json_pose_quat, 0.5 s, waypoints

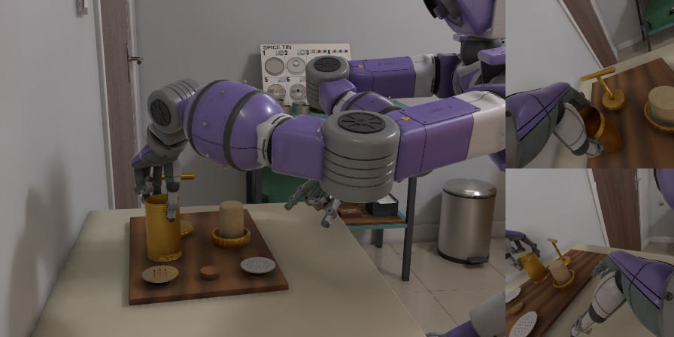R 411 90 68, 55 55 -63, 71 -71 0, 64, tips 15 -7 124, 15 100 125, 6 44 74, -10 40 67. L 654 204 102, 0 0 -100, -71 71 0, 52, tips 15 -13 124, 24 -81 126, 6 -80 125, -10 -40 62. Camera 322 1101 438, 18 -95 -27, -98 -19 0
{"right": {"position": [0.411, 0.090, 0.068], "rotation": [0.163, -0.834, -0.347, -0.398], "gripper": 0.064, "thumb": [0.015, -0.007, 0.124], "index": [0.015, 0.100, 0.125], "middle": [0.006, 0.044, 0.074], "ring": [-0.010, 0.040, 0.067]}, "left": {"position": [0.654, 0.204, 0.102], "rotation": [0.001, -0.384, 0.923, 0.001], "gripper": 0.052, "thumb": [0.015, -0.013, 0.124], "index": [0.024, -0.081, 0.126], "middle": [0.006, -0.080, 0.125], "ring": [-0.010, -0.040, 0.062]}}

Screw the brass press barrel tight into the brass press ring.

{"right": {"position": [0.478, 0.097, 0.064], "ring": [-0.010, 0.040, 0.066]}, "left": {"position": [0.644, 0.196, 0.175], "rotation": [0.002, -0.481, 0.877, 0.001], "gripper": 0.037, "thumb": [0.016, -0.037, 0.120], "index": [0.023, -0.068, 0.124], "middle": [0.006, -0.067, 0.123], "ring": [-0.010, -0.041, 0.057]}}
